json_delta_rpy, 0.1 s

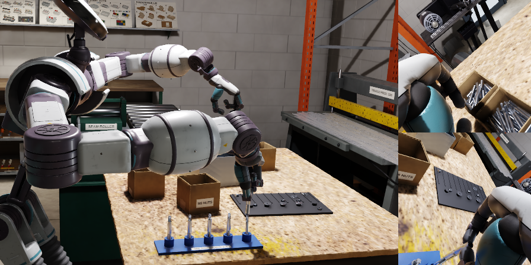R 646 -351 134, 14 5 -99, 35 93 10, 0, tips 24 44 133, 27 70 135, 9 56 79. L 616 423 222, 0 0 -100, -100 0 0, 8, tips 24 -38 133, 26 -79 136, 9 -54 93. Base. Camera 481 -1726 615, 1 98 -21, 100 0 4

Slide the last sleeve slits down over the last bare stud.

{"right": {"position": {"x": 0.5, "y": 0.1, "z": -1.4}}, "left": {"grip": 0.06}}
